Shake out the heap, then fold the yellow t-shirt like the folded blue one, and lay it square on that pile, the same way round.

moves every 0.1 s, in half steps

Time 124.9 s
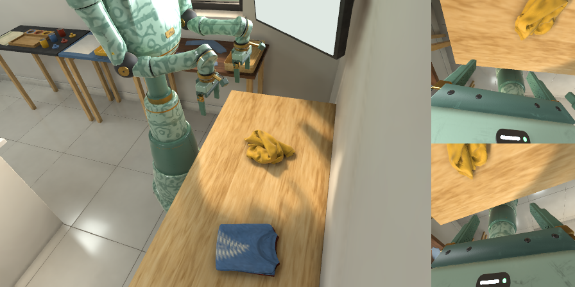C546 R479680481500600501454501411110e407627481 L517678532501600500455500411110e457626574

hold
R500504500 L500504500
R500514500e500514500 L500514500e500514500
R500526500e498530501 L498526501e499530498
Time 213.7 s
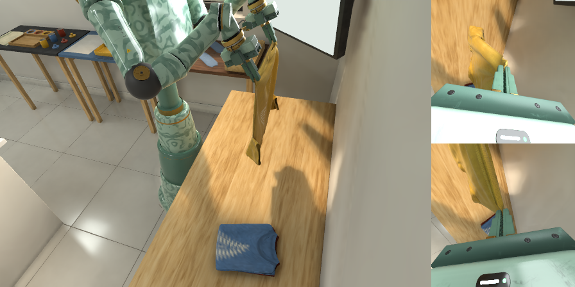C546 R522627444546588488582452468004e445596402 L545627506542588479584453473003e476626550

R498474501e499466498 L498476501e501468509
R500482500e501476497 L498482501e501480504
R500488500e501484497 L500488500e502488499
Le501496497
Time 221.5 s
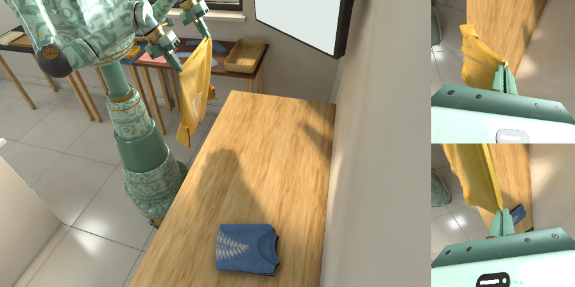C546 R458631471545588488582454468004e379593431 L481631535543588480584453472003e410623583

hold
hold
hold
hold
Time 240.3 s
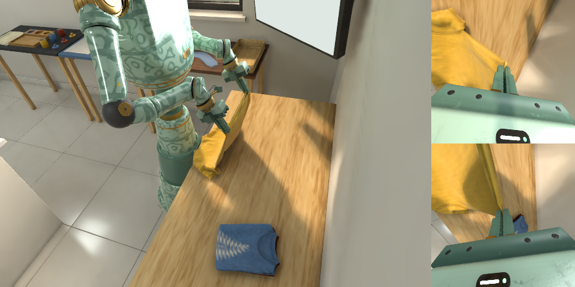C546 R496688448547587488581451467004e420622406 L521688512544587479583451472003e449643580

R519522478501500502500 L522522476
R520524480 L524524478e531500482
R523524480 L525524479500500500500e532500484
R522522483501500502500 L525524484501500502500
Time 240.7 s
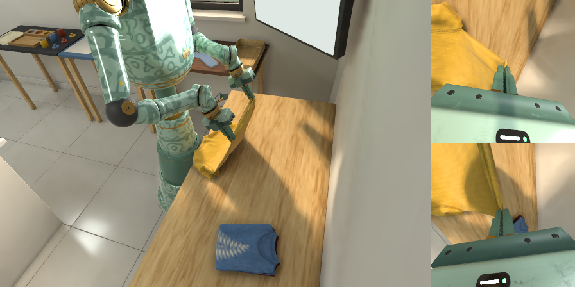C546 R501694443546588488582452467004e422621406 L526694507543588479583452472003e456643575

R523524485 L525524484
R523524485499500503500 L525524486
R523524487 L526524488501500502500
R524524489501500502500 L526524488
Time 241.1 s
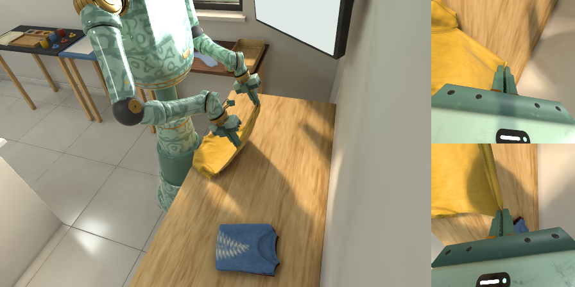C546 R506700440545589488582454467004e427622408 L532700504542589480584454472003e462643570

R526524488 L523524487499500503500
R524524489501500502500 L523524487499500503500
R521526489 L525524491
R524524489501500502500 L523526492501502502500
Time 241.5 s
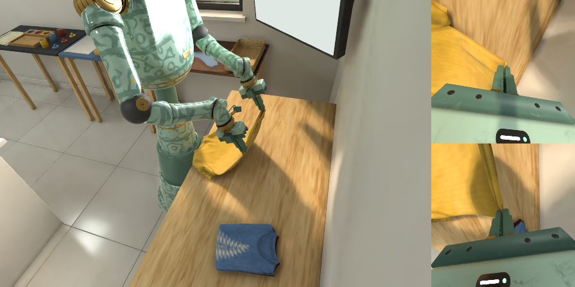C546 R512706438544589489583455467004e431623410 L538705501541589480585455472003e468642566

R527524490 L523526492
R526524493499500503500 L525524491499500503500
R525524491499500503500 L523524492e536488482
R525526491501500502500 L523524495501500502500e534486483
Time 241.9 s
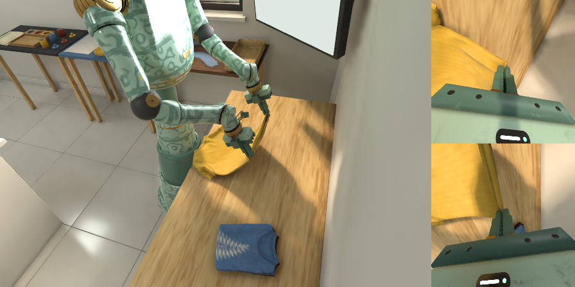C546 R518711436542590489584457467004e437624415 L543711499539590481586457471003e475639562

R526526495501500502500 L524526496501500502500e534486478
R527524497501500502500 L524526496
R527526497501500502500 L524526496499500503500
R527528497501500502500 L522526497501502504500
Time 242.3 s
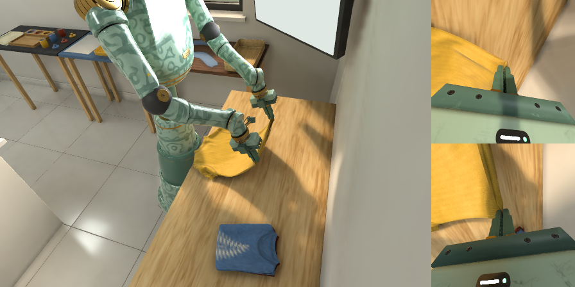C546 R523717435541591490585458466004e444625421 L548717498538591481586458471003e482636556

R525524498 L522524500
R516514499 L513514501
L503504501
hold
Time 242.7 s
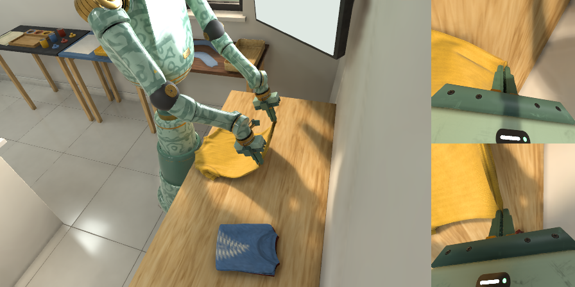C546 R527720435540591490585459466004e449625426 L551720498536591481586459471003e486632552

hold
R498498501501500502500
hold
hold
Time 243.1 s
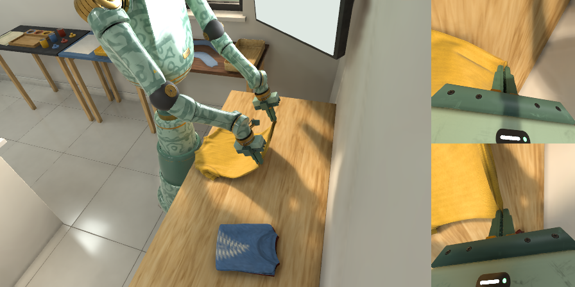C546 R526720435540591491585460466004e449625426 L551720498537591481586459471003e486632552

hold
hold
hold
L500498500
Re500504493 Le497510507
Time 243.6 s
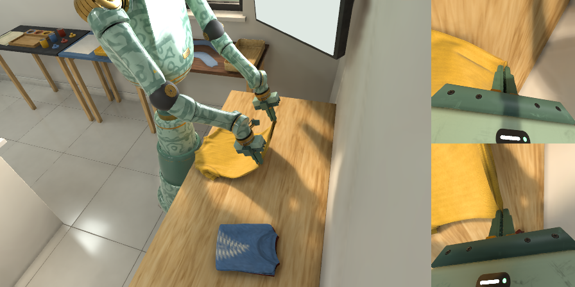C546 R526720435540591491585460466004e449625426 L551720498537591481586459471003e486632552

Re498508487 Le495518510
Re495512484 Le493524512
Re495512484 Le493524512
Re494516483 L500498500e493528512
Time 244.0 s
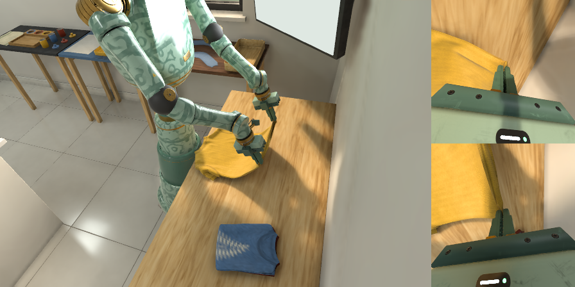C546 R526720435540591491585460466004e448627423 L551720498537591481586459471003e485637554

R500498500e492518481 Le492532513
Re491520479 L501498502e492536513
Re493522478 Le492538513
Re492524477 Le492542510
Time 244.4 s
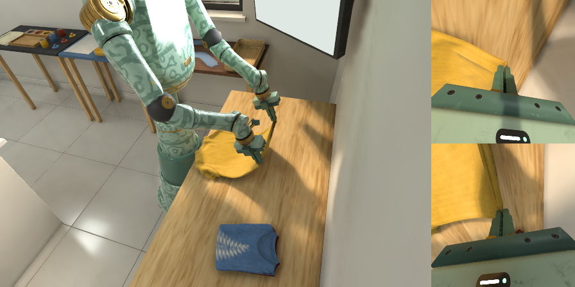C546 R526720435540591491585460466004e446631418 L551720498537591481586459471003e483645557

Re492526477 Le492544510
R500498500e493528478 Le494544509
Re495526477 Le494544506
Re496528479 Le493544504
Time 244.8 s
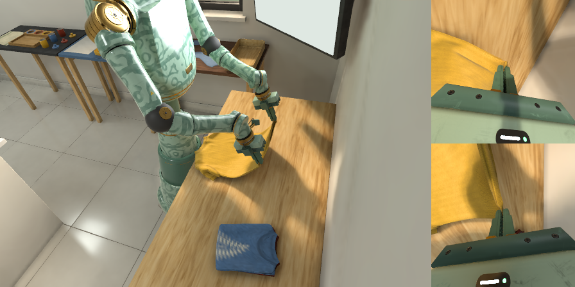C546 R526720435540591491585459466004e445637413 L551720498536591481586459471003e481655560

Re496528479 Le495544503
Re497528481 Le497544502
Re498528482 Le497544499
Re498528482 Le496542498
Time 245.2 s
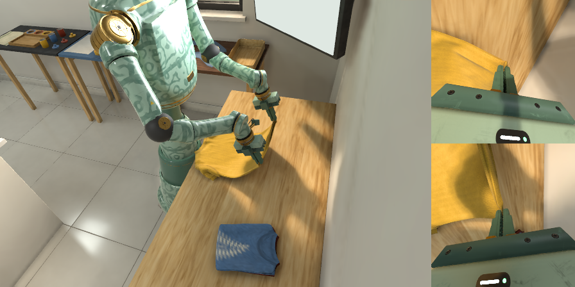C546 R526720435540591491585459466004e444643409 L551720498537591481586459470003e480664561

Re499528484 Le498542497
Re499528484 L502498499e499542496
Re501528483 Le500542493
Re502528484 Le499542491
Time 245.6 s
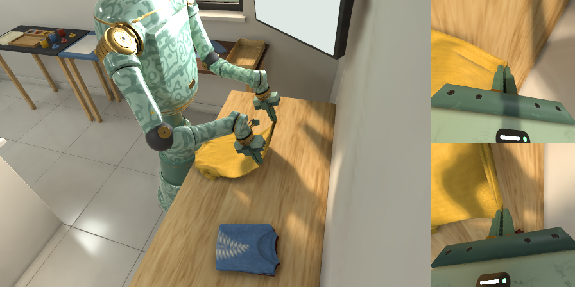C546 R526720435540591491585459466004e443650405 L551720498537591481586459470003e479674560

Re502528484 Le499542491
Re503528486 L500500500e501542490
Re503528486 Le500542488
Re503528486 Le500540486
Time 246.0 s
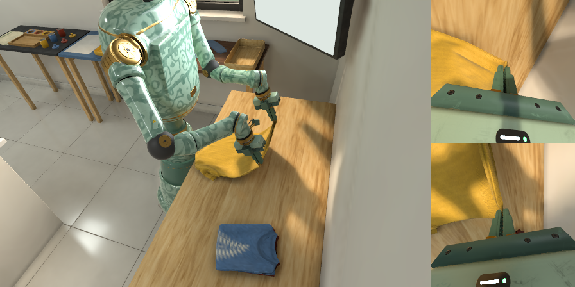C546 R526720435540591491585460466004e444656402 L551720498537591481586459471003e479683558

Re506528487 Le500540486
R498500501e506528487 Le502540484
Re505524490 L500500500e503532486
R500500500e505518492 Le501526487
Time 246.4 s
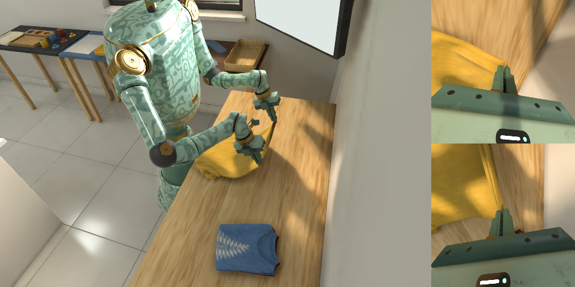C546 R526720435540591491585459466004e444662399 L551720498537591481586459471003e479692555

R501502502e506514494 Le500520488
Re504512495 L498502501e501518490
Le502514492
hold
